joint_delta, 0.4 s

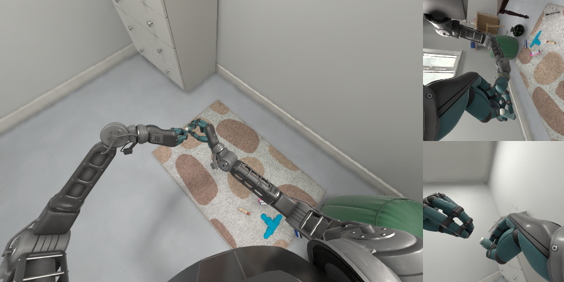R joints -4 16 -34 100 41 20 17, 513 0 585, 60 78 -17, 65 -36 67, 14, tips 15 32 124, 22 61 124, 6 61 124, -10 44 56. L joints 37 45 -46 110 -78 58 70, 479 45 633, 50 -55 -66, 68 73 -9, 10, tips 14 -34 124, 24 -58 125, 5 -61 125, -10 -43 56. Torso joints 21. Base. Head -15 69. Camera 214 -15 1159, 35 -9 -93, -26 -97 0

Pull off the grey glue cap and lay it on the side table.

R462549497522491477495486t501515496i500492498m500495499r500500500 L498499500499502499498490t501487496i498508498m501507497r500501501 B500500500
